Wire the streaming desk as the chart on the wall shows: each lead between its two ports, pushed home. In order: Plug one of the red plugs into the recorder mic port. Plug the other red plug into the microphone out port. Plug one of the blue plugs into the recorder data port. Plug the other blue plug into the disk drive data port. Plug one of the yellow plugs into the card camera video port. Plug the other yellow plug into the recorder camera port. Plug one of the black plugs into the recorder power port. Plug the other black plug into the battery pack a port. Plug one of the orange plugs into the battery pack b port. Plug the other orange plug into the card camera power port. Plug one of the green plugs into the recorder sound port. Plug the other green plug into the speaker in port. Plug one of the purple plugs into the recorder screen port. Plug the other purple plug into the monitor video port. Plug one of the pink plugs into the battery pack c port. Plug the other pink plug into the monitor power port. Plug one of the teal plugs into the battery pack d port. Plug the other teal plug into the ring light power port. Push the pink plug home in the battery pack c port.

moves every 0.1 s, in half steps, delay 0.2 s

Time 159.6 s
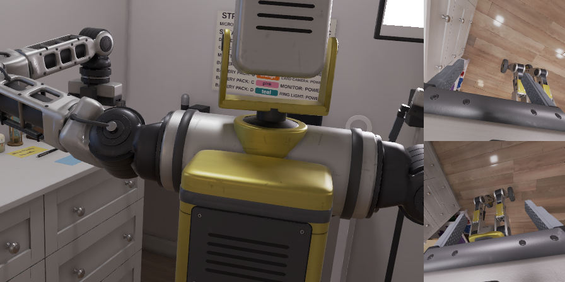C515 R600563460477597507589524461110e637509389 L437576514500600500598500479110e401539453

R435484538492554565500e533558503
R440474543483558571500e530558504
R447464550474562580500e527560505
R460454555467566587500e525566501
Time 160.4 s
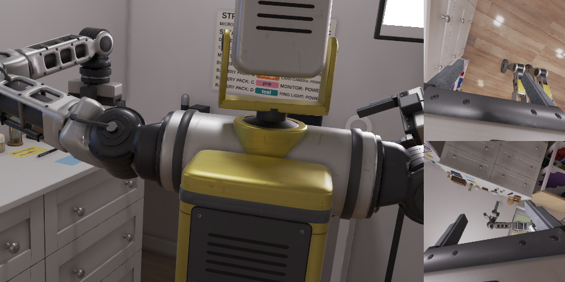C515 R578552480417540539479543412110e648532391 L437576514500600500598500479110e401539453

R559486572426556617500e510590494
R575510570423550622500
R582540562419546624500
R582568553418544626500
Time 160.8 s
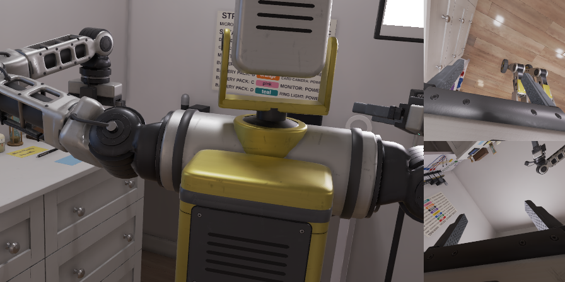C515 R585545495427498568438461432110e651549390 L437576514500600500598500479110e401539453

R578598541417542628500
R566622525417540628500e478586490
R549642508418540626500e473580486
R527652490420542620500e470576487
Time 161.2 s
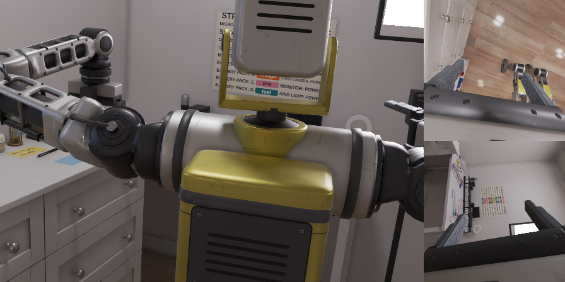C515 R603559507461493592500400493110e649568389 L437576514500600500598500479110e401539453

R505652475421540609500e469568489
R492640463426538593500e471556490
R486622452432536576500e475542492
R488598449440532555500e480532495
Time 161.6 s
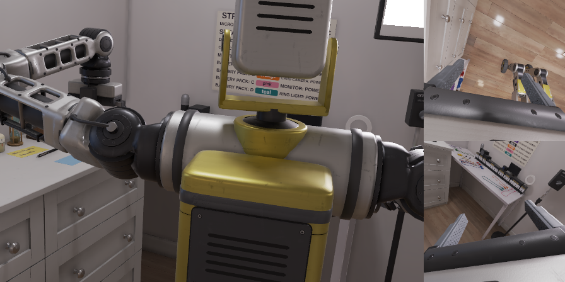C515 R610592505482528595581450530110e643584386 L437577514500600500598500479110e401539453

R495574450446526536500e486522501
R502554453453520521500e492512505
R512536456460516509500e499504506
R522524459465514500500e502500508
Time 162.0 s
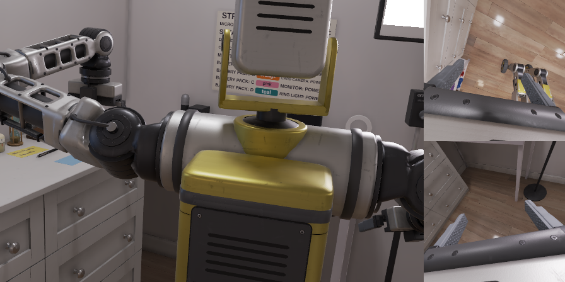C515 R607614495484561578598504517110e638592384 L437576514500600500598500479110e401539453

R528514465471512494500e504498509
R530506469477510491500e505496508
R530502473480508491500e506494506
R528498477483506490500e505494508
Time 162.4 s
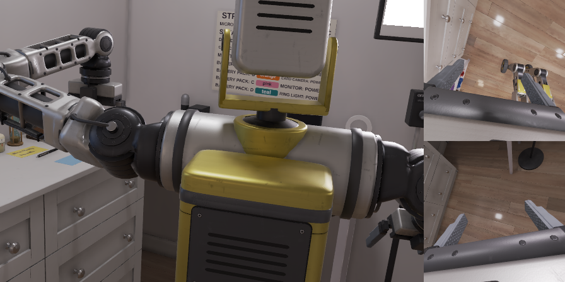C515 R611620486490579561599509504110e638593385 L437576514500600500598500479110e401539453

R523498481486506492500e505494508
R516498484490504494500e504496505
R512498488493502496500e502498504
R509498493496502495500e501498503
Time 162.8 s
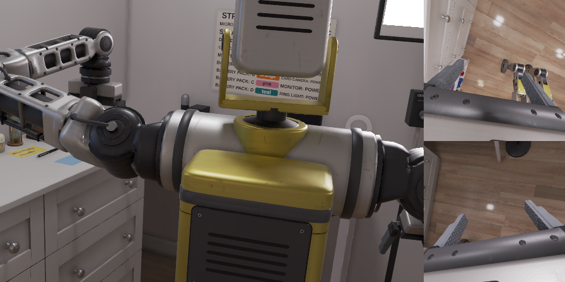C515 R617620480499587550600503498110e639591387 L437576514500600500598500479110e401539453

hold
R500500500500500500500
hold
hold
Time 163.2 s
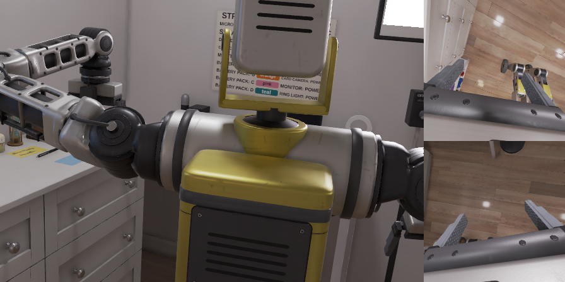C515 R619619479502588547600500496110e639591387 L437576514500600500598500479110e401539453

B501500501
B506500503
B513500506
B521500510
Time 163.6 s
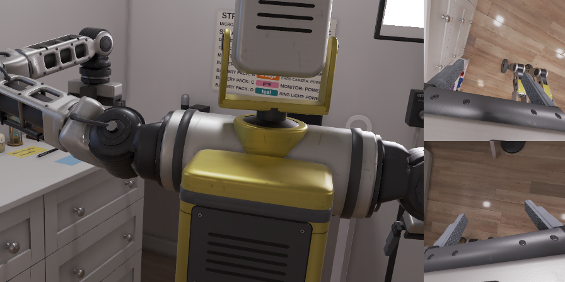C515 R619619479502588547600500497110e639591387 L436576514500600500598500479110e401539453

B528500514
B535501517
B541501520
B547501523
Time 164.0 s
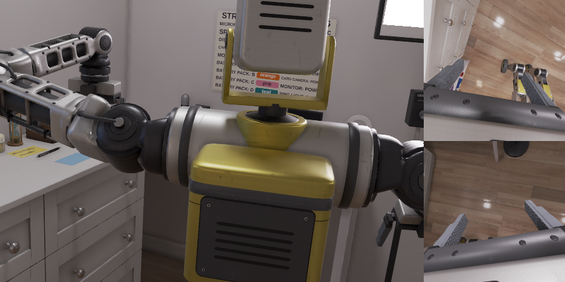C515 R618620492500588547600500500110e641591399 L435576521500600500599500483110e401539458

B552501526
R499500502 L500500500 B557501528
B561502530
B564502532
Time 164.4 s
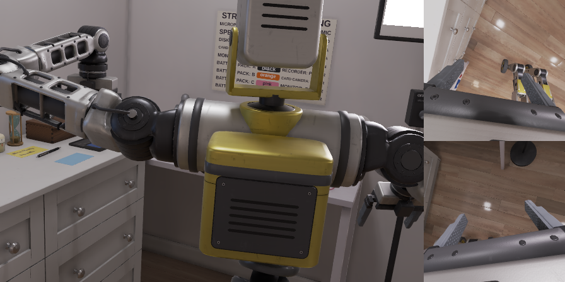C515 R615620520497588547600500507110e644591427 L430576535500600500600500490110e401539469

B567502534
B569502534
B570503535
B571503535
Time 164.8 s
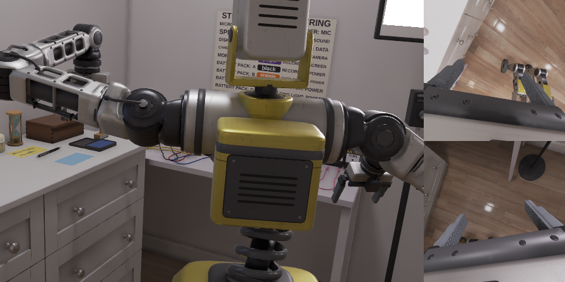C515 R607619558492588546599500517110e646591467 L421576554500600500600500500110e399539485

B571502535
B570502535
B568502534
B566502533
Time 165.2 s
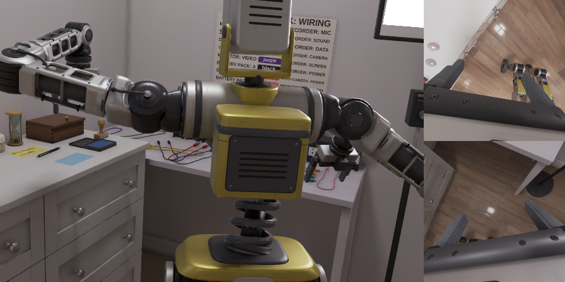C515 R594620597487588545596500528110e643591511 L410576573500600500599500511110e396539503

B563502531
B559502529
B554501527
B548501524
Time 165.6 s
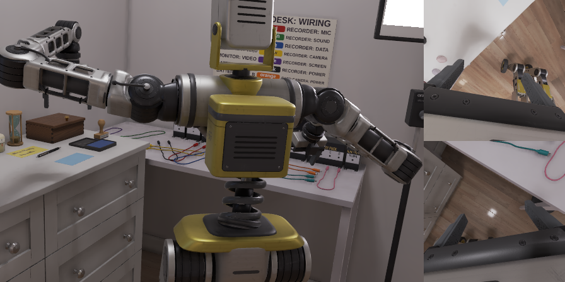C515 R578620632483588544593500537110e635591552 L398576590500600500598500521110e391539518

B543501521
B537501519
R503500499 L500500500 B531500516
B524500512
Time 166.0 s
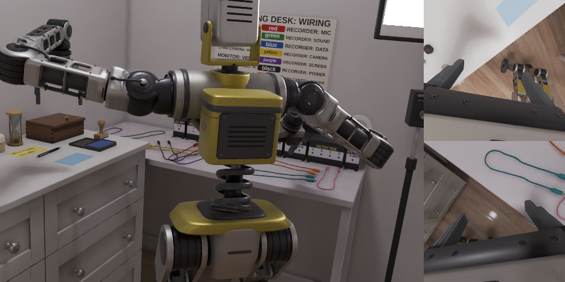C515 R565620656480588542590500544110e627591581 L388576601500600500596500528110e386539530

B517500508
B509500504
B504500500
B507500491
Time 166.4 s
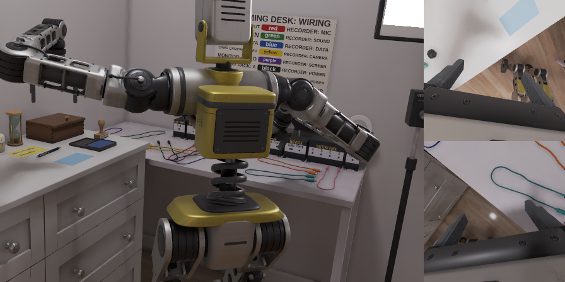C515 R559620667478588541588500547110e623591596 L383577606500600500595500531110e383539535

B516500479
L500502504 B526499467
B535498456
L502500504 B543498446
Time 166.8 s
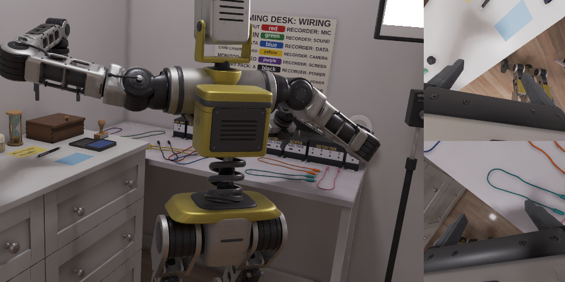C515 R563619669480588543590500543110e623591597 L385576616500600500596500527110e382539543

R502500501 B549498438
L500502504 B554497432
B557496427
R501502498 B559496424
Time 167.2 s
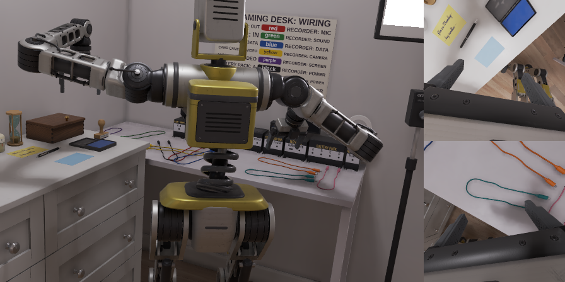C515 R578619678487588546596500527110e625591596 L394576656500600500600500510110e378538581

R501502498 B559496424
B557496426
B554496430
L501498498 B550497436
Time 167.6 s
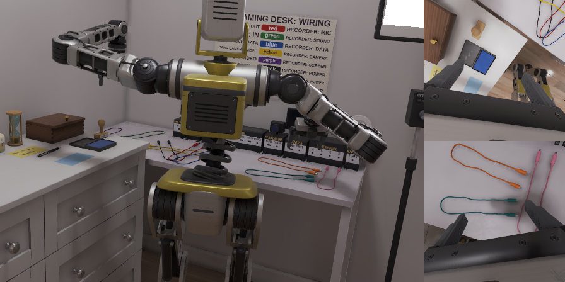C515 R601619684498588547600500504110e627591594 L416577706500600500599500487110e384538636

R500500500 B544497443
B537498452
L499498497 B529499463
B520500474
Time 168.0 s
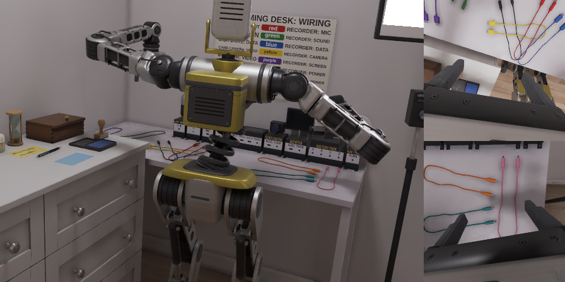C515 R620620686507588547599500485110e629591592 L443577742500600500595500468110e399538682

R497498501 L497500498 B510500486
L496500495
L498498496
hold
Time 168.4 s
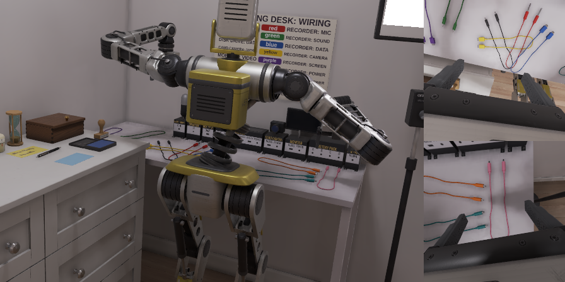C515 R627620686510588546598500478110e630591592 L454577754500600500592500462110e408538700

hold
hold
R500500500
hold
hold
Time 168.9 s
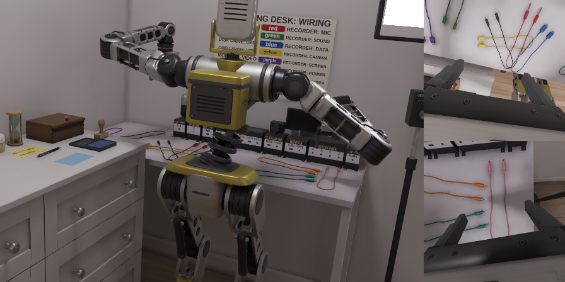C515 R627620686510588546598500478110e630591592 L454576753500600500593500462110e408539700

L519522507500500500460
L542548516503502499460
L559568521509504496460
L567576524516506493460
L571580526519508491468
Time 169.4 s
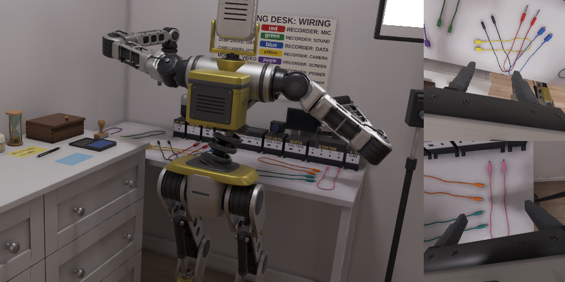C515 R627620686510588546598500478110e630591592 L460583755500600502592500461056e410538702

L571582526519508491500e519518527
L572582524521508489500e519522527
L574582525522510487500
L571582526523510488500
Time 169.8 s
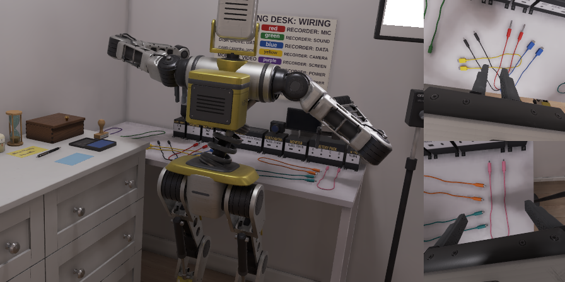C515 R627620686510588546598500478110e630591592 L475601760507599514590500456023e414539708

L571584526522508487500
L569584525519508488500
L566582525518508490500
L558572520514506492500
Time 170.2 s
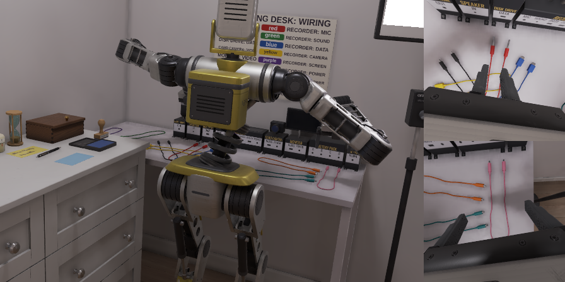C515 R627619686510588546598500478110e630591592 L491620766516594528587500450023e421543715

L546562516509502493500e544524531
L531546511e538516522
L517530507
L507514504
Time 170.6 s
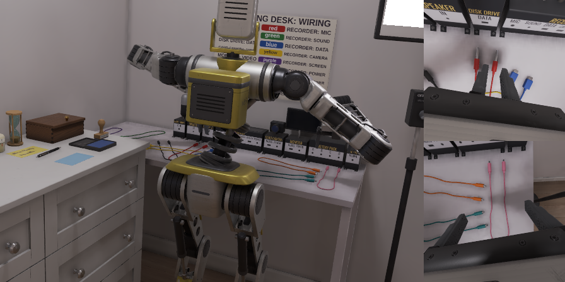C515 R627619686510588546598500478110e630590592 L502635770522591535585500447023e432549723

L503502502
hold
hold
L500524500502498501500
L499546502502496501500
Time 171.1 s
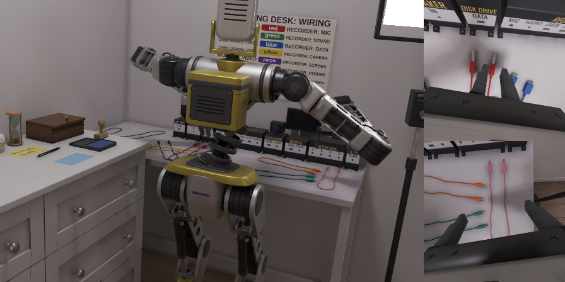C515 R627619686510588546598500478110e630591592 L504638770522591536585500448023e435550725

L501550503500496500500
L501542503500496500500
L500530500
L498522499
